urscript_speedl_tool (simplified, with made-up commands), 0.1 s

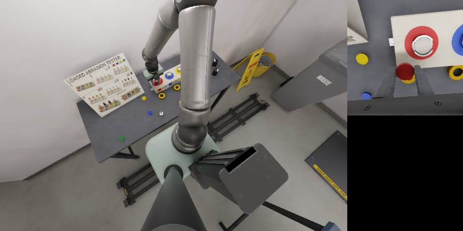R -121 649 498, 0 100 0, 84 0 54, 31. Base. Camera 755, 0 93 37, 100 0 0

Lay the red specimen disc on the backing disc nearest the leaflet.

speedl(in_tool([0.085, 0.074, -0.009, 0.00, 0.00, 0.00]), a=5)
rq_move(192)
set_base([0.000, 0.000, 0.00])
